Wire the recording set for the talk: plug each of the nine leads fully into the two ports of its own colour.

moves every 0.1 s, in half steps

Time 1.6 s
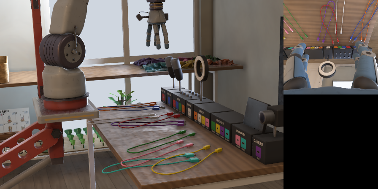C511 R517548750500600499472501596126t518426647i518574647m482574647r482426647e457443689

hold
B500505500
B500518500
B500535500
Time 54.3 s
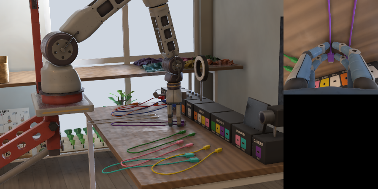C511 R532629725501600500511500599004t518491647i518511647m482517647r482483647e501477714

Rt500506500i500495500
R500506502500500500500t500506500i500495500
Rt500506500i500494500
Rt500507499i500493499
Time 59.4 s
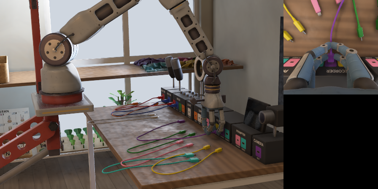C511 R563623669499600500469500595000t518496647i518506647m482515646r482486646e510483675

R524500506
R522500506
R525500508
R502502500500500500500m500450460
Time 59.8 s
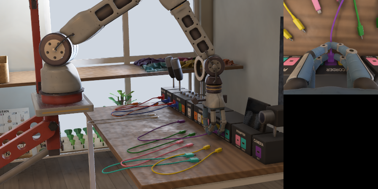C511 R565623669498600500469499595000t519496647i518506647m482514646r482486646e510484675

R500500500500500498500
hold
hold
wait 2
R502502502500500498500
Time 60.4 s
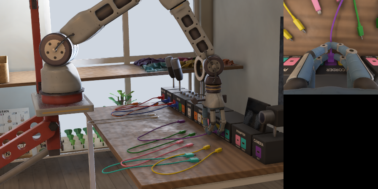C511 R564623669499600500469500595000t518496647i518505647m482515646r482486646e510483675

Rt500533474i500455461m500454466r500545467
R500500502t500514489i500477484m500473486r500527486
Rt500491498i500505497m500498498r500502498
R502502502t500484500i500515500m500506501r500494501
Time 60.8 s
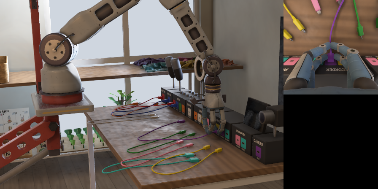C511 R564623669500600500469500595000t519492645i518506644m482515646r482484646e510483675

Rt500482501i500518501m500507500r500494500
R500500500t500489502i500517503m500506501r500494501
R498500500t500497500i500506501m500503500r500497500
Rt500501500r500499500
Ri500498500m500499500r500501500
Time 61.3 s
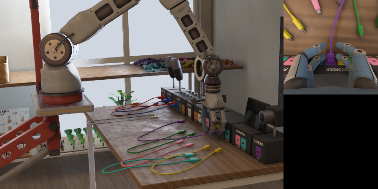C511 R564623669500600500469500595026t519479647i518522647m482521647r482479646e510483675

hold
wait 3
R500500498
hold
hold
